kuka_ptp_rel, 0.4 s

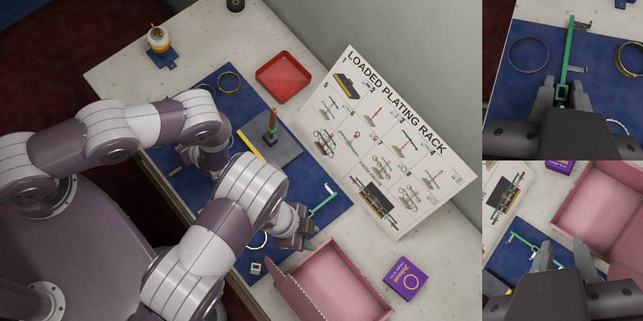R joints -16 39 32 106 68 -30 -4, 442 -185 194, 36 -38 -86, -74 -67 -2, 31. L joints -17 82 17 82 104 -44 2, 390 244 41, 3 70 -72, 100 -4 0, 26. Torso joints 888. Base. Camera 165 -273 1387, 21 26 -94, 78 -62 1

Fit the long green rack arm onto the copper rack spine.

L: PTP_REL {A1 0.04, A2 0.92, A3 -0.21, A4 -0.86, A5 0.20, A6 -0.07, A7 -0.30}
